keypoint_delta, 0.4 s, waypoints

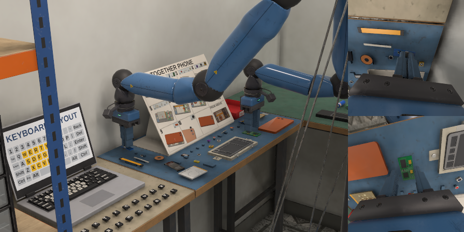R 277 675 1783, 0 100 0, -63 0 -78, 40. L -180 657 1606, 0 100 0, -70 0 72, 7. Base. Camera 706, -1 33 94, 100 3 0

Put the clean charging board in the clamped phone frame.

R500500500 L577486444501500497496500504 B500500500
